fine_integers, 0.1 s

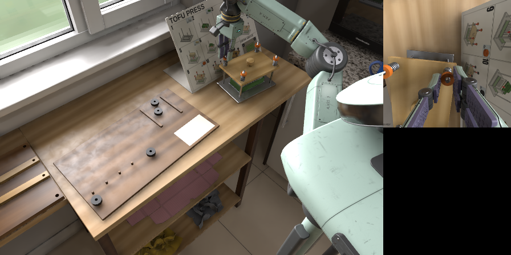R 785 -36 155, 0 0 -100, 97 26 0, 19. Base. Camera -40 484 864, 59 -27 -76, -41 -91 1
78549,-3624,15453,19096,24922,-18,1935,0,0,0

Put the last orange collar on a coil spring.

78560,-3630,15077,19098,24926,-7,1381,-3,17,1
